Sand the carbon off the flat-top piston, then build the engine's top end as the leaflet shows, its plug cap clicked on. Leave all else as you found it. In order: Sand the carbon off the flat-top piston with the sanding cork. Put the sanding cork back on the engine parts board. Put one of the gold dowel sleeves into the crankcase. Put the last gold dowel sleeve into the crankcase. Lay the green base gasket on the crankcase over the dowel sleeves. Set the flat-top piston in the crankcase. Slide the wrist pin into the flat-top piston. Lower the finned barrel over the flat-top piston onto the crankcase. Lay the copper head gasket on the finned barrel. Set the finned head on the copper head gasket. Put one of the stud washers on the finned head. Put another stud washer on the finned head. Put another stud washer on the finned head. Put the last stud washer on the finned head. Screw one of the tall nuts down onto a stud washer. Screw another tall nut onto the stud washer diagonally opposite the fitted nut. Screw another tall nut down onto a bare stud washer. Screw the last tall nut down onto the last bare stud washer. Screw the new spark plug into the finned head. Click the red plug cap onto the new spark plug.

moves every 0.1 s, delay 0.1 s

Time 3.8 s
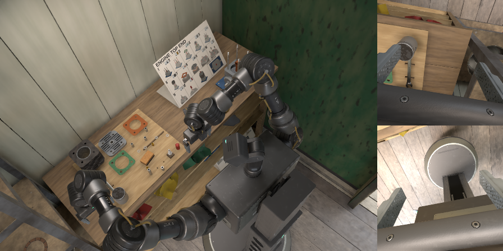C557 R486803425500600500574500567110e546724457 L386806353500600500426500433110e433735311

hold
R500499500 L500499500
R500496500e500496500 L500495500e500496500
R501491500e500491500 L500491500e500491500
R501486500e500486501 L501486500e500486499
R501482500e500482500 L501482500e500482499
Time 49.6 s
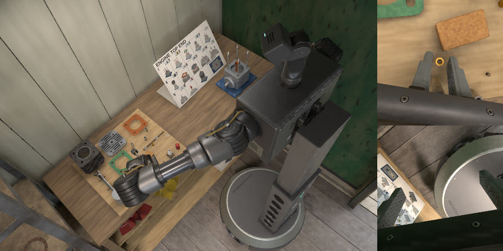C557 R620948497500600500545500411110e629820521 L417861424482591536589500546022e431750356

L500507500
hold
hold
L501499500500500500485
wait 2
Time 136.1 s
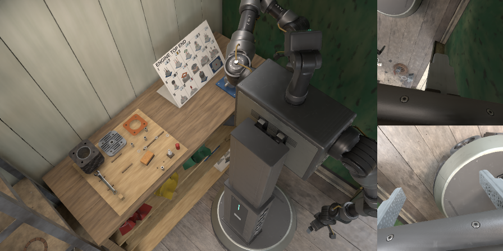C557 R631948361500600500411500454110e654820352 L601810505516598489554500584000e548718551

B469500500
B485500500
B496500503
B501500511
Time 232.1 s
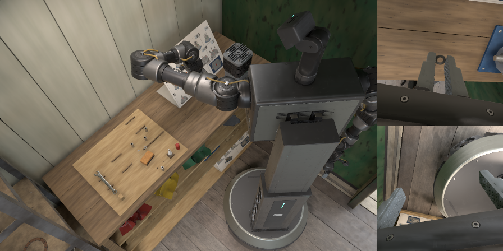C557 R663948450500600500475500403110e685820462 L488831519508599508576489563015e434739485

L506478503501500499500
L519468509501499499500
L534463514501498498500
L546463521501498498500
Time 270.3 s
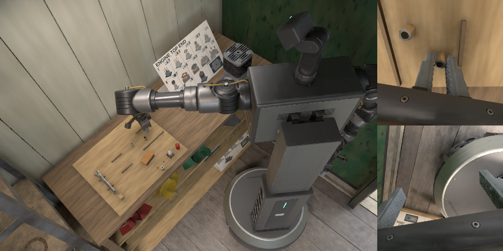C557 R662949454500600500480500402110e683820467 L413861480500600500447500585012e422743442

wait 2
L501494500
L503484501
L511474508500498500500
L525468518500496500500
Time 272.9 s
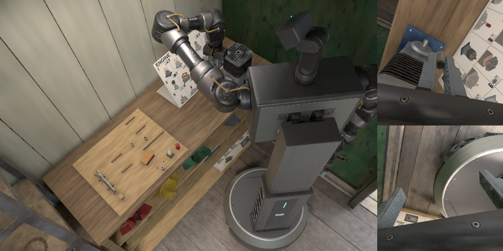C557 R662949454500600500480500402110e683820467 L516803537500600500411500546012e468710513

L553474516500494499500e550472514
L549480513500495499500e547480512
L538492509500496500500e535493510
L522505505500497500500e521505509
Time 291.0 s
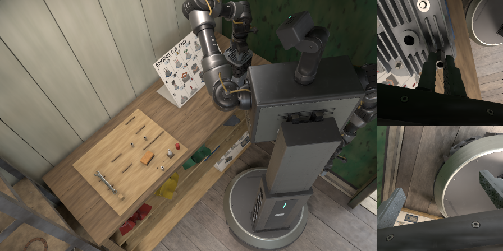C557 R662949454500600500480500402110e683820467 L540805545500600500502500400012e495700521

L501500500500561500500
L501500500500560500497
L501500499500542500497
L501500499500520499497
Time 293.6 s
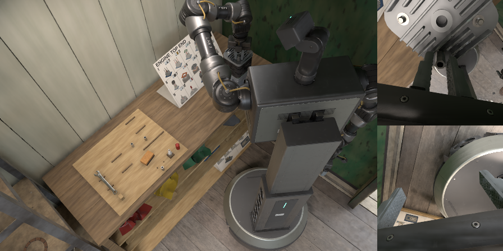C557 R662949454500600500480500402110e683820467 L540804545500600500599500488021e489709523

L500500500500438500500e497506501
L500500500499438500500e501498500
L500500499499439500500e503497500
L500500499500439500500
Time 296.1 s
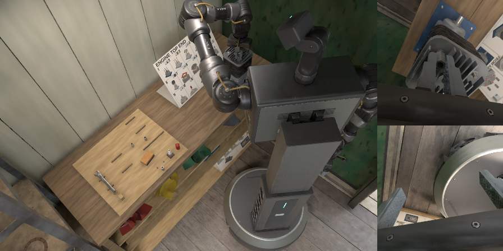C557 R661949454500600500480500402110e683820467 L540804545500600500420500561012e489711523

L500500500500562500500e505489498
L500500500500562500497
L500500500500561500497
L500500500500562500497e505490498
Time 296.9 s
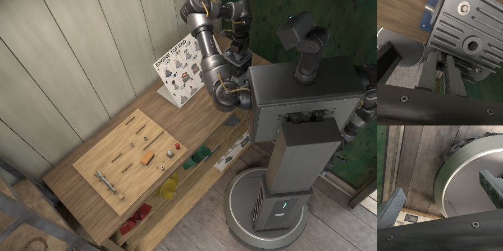C557 R662949454500600500480500402110e683820467 L540804545500600500573500568012e493703522

L500500499500562500497
L500500499500562500500
L500500499500562499497e501497499
L500500499500561499497
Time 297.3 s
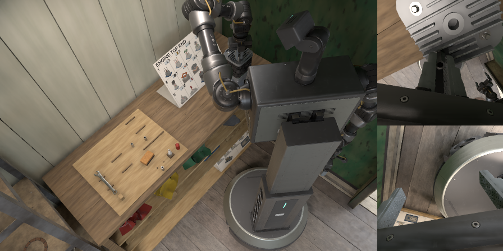C557 R662949454500600500480500402110e683820467 L540805545500600500599500486012e494701521

L500500499500561500500e499501500
L500500499501562500500
L500500499500561500500
L500500499500562500500e499501500
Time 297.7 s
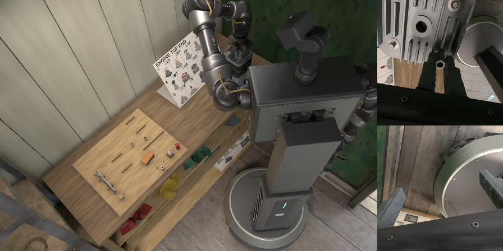C557 R661949454500600500480500402110e683820467 L540805545500600500554500416012e495700521

L500500500500561500500
L500500500500562500500e499500500
L500500500500562500500e497503501
L500500500500562500497
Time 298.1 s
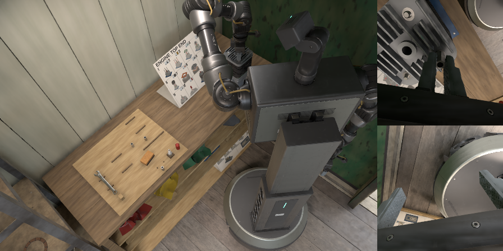C557 R662949454500600500480500402110e683820467 L540805545500600500470500405012e494701521

L500500500500553500497
L500500500500531500500
L500500500500510500497
L500500500500501500497
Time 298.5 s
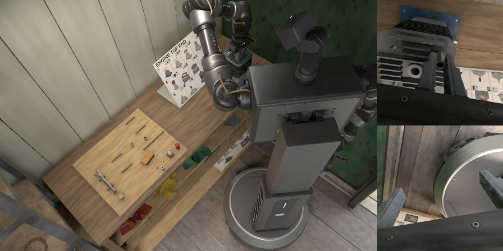C557 R662949454500600500480500402110e683820467 L540805545500600500422500437012e495700521

L500500500500500500497
L500500500500500500497
L500500500500500500497
L500500500500500500497
hold
L500500500500500500497
hold
L500500500500500500509
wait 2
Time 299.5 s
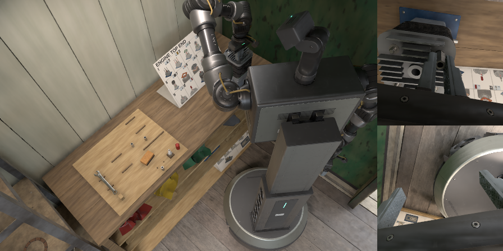C557 R662949454500600500480500402110e683820467 L540805545500600500422500438013e495700521

hold
L500500500500491500500
L500500499500469500500
L500500500500448500500
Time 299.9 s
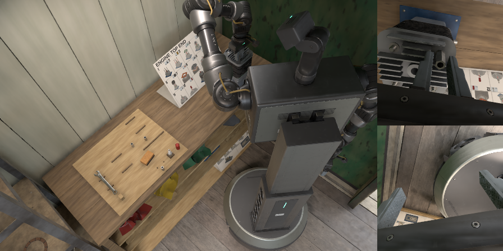C557 R662949454500600500480500402110e683820467 L541805545500600500434500425021e494701521

L499500500500439500500
L500500500500439500500e494508502
L500500500500438500500
L500499500500438500500
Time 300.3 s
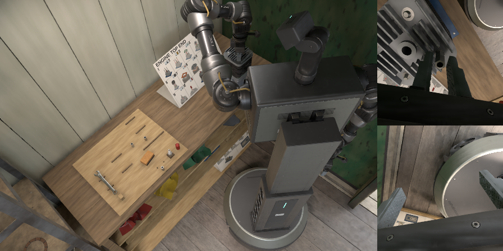C557 R662949454500600500480500402110e683820467 L540805545500600500514500401021e492705522

L500500499500438500500
L500500500500438500500e495507501
L500500500500439500500
L500499500500439500500
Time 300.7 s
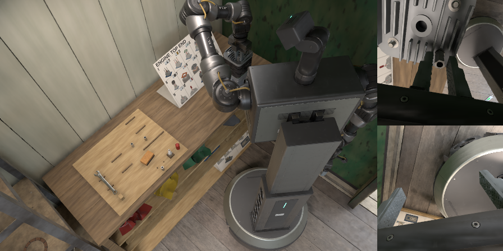C557 R661949454500600500480500402110e683820467 L540805545500600500585500447021e490708522

L500500500500438500500
L500500500500438500500
L500500500500438500500e497506501
L500500500500438500500e502498500
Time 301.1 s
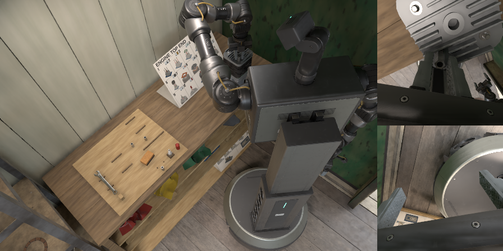C557 R662949454500600500480500402110e683820467 L540804545500600500595500531021e488713523

L500500499499439500500e503497500
L500500499499438500500
L500500500500439500500e500500500
L500500500500439500500e502495499
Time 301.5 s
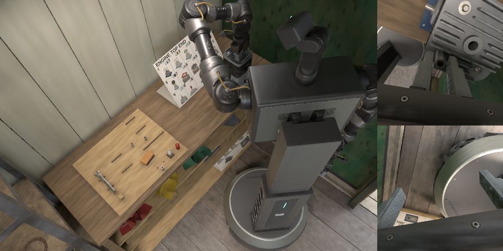C557 R662949454500600500480500402110e683820467 L541805545500600500547500588021e488712523

L500499500500438500500
L500500499500438500500e500501500
L500500500500438500500e501499500
L500500500499438500500
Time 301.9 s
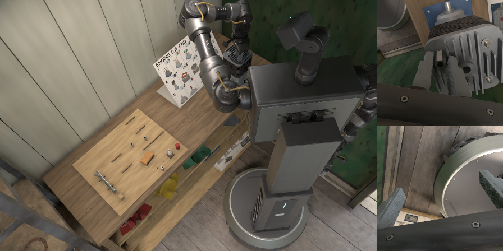C557 R662949454500600500480500402110e683820467 L540805545500600500453500588021e489712523

L500500500499438500500e498506501
L499500500500448500500
L500499500500470500500
hold
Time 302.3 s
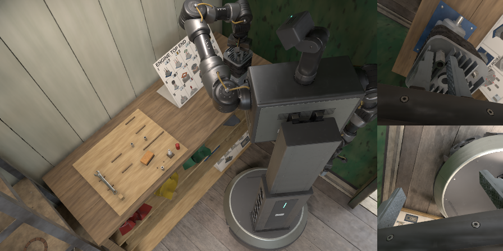C557 R661949454500600500480500402110e683820467 L540804545500600500408500540021e488713523

hold
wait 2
L499501500500500500479
hold
L500500500
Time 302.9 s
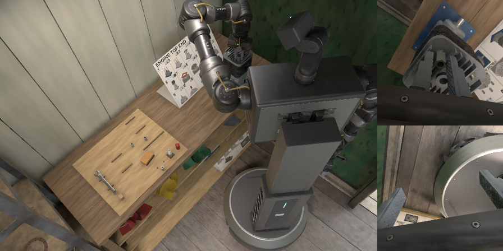C557 R662949454500600500480500402110e683820467 L540805545500600500407500537021e488714523

hold
hold
hold
L500499500500509500500
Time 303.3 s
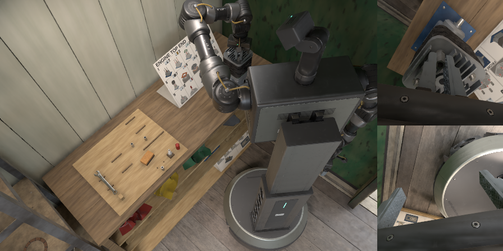C557 R662949454500600500480500402110e683820467 L540805545500600500407500537012e488714523

L500500500501531500500
L500500500501551500500e504492499
L500500500500560500500
L500500500500562500500
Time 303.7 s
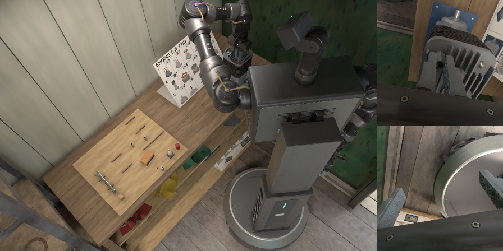C557 R662949454500600500480500402110e683820467 L540805545500600500444500583012e489712523

L500500500500562500500e504489498
L500500500500561500500
L500500500500561500500
L500500500500562500500e504490498
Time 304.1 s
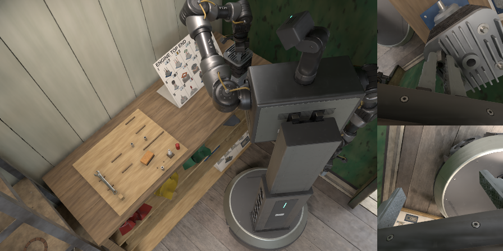C557 R662949454500600500480500402110e683820467 L540805545500600500527500596012e490708522

L500500499500561499500
L500500499500562499500
L500500499500561500500e505489497
L500500499500562500500
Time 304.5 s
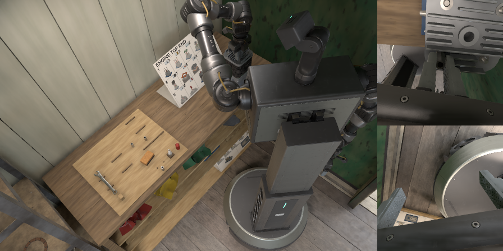C557 R661949454500600500480500402110e683820467 L540805545500600500591500541012e493704522

L500500499500561500500
L500500499500562500500
L500500499500562500500e500496499
L500500499500561500500
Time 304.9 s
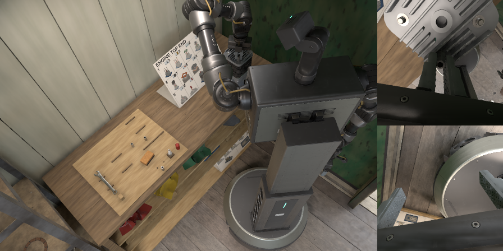C557 R662949454500600500480500402110e683820467 L540805545500600500590500457012e494701521

L500500499500561500500
L500500499500555500500e497502500
L500500499500541500500
L500500499500528500500
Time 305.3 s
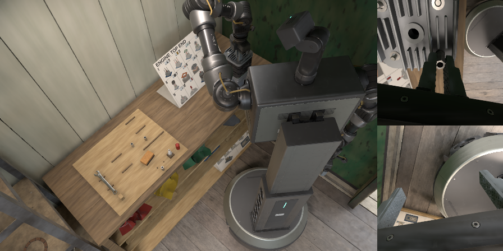C557 R662949454500600500480500402110e683820467 L540805545500600500537500407012e494701521

L500500499500522500500
L500500500500520500500
L500500500500521500500
L500500500500521500500
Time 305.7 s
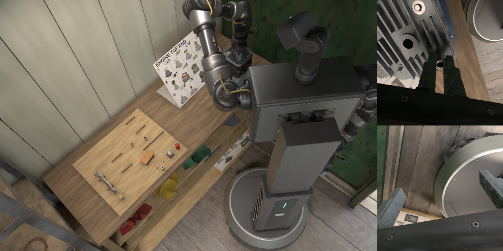C557 R662949454500600500480500402110e683820467 L540805545500600500507500400012e495700521

L500500500500521500500e494504501
L500500500500519500500
L500500500500515500500
L500500500500510500500
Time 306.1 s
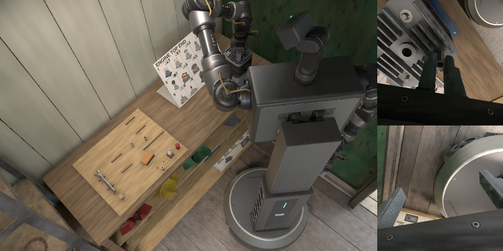C557 R662949454500600500480500402110e683820467 L540805545500600500483500401012e494701521

L500500500500508500500
L500500500500508500500
L500500500500509500500
L500500500500509500500
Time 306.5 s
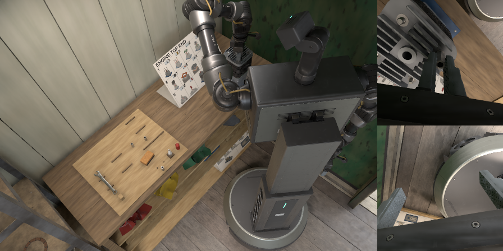C557 R662949454500600500480500402110e683820467 L540805545500600500474500404012e495701521

L500500500500509500500
L500500500500508500500
L500500500500509500500
L500500500500498500500
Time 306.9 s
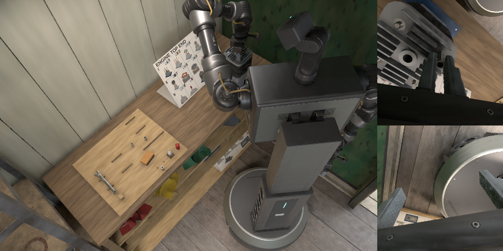C557 R662949454500600500480500402110e683820467 L540805545500600500465500406012e495700521

hold
hold
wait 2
L500500500500499500513
hold
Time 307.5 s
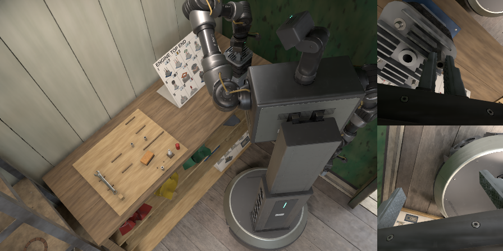C557 R662949454500600500480500402110e683820467 L540805545500600500468500405012e495701521

hold
hold
hold
hold
L500495500
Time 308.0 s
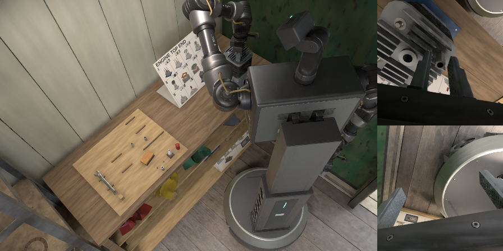C557 R662949454500600500480500402110e683820467 L540805545500600500468500405025e495701521

L500486500
L494477498500496500500
L485471493500488500500
L472480488500480500500
